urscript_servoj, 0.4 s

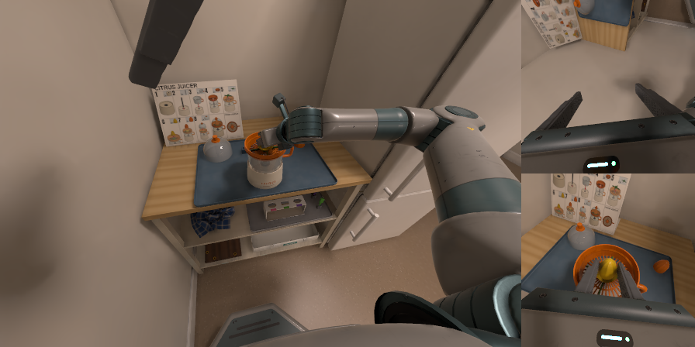R joints 87 45 -85 130 -138 79 75, 652 -148 197, 75 16 -64, 22 -98 1, 43. L joints 159 3 -104 98 126 -115 1, 410 62 550, 38 63 -68, -84 -8 -54, 128. Torso joints 662. Base. Head -12 45. Camera 133 -18 569, 68 -15 -71, -21 -98 0
servoj([1.5204, 0.7901, -1.4838, 2.2767, -2.4094, 1.3836, 1.3175]) # right
rq_move(170) # right
servoj([2.7717, 0.0530, -1.8104, 1.7128, 2.1926, -2.0035, 0.0192]) # left
rq_move(0) # left
set_torso([0.662])
set_base([0.000, 0.000, 0.0000])
set_head([-0.2106, 0.7924])

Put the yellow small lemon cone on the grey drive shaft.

servoj([1.5172, 0.7898, -1.4849, 2.2772, -2.4132, 1.3828, 1.3194]) # right
rq_move(128) # right
set_base([0.000, 0.000, 0.0001])
